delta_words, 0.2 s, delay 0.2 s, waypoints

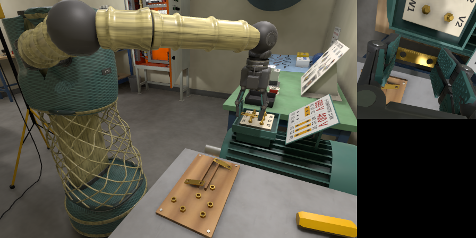R 233 289 626, -1 100 0, 88 0 -47, 57. Base. Camera 420, -1 44 90, 100 3 0

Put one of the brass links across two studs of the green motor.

R right 42 up 10 away 47 tipaway 0 close 8 B500500500
